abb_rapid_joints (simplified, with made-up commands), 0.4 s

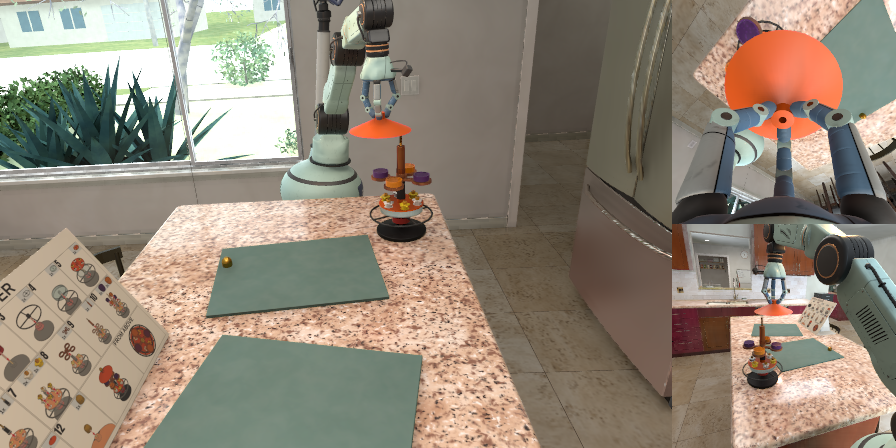R joints 79 36 40 6 102 82, 140 -566 1288, 1 -1 -100, -93 -36 -1, 19, tips 0 -18 146, 15 8 146, -15 9 145. Torso joints 302. Base. Camera 71 -1911 1590, -5 91 -42, 100 2 -6
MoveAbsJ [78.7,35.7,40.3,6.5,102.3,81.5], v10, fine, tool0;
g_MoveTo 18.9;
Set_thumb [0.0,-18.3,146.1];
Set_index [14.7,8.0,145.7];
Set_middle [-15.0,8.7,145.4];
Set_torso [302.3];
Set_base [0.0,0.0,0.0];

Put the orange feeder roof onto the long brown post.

MoveAbsJ [72.8,30.9,50.0,6.6,96.5,86.9], v200, fine, tool0;
g_MoveTo 3.9;
Set_thumb [0.0,-0.9,137.3];
Set_index [-4.6,-5.6,132.7];
Set_middle [3.9,-5.0,133.5];
Set_base [0.2,0.0,0.0];
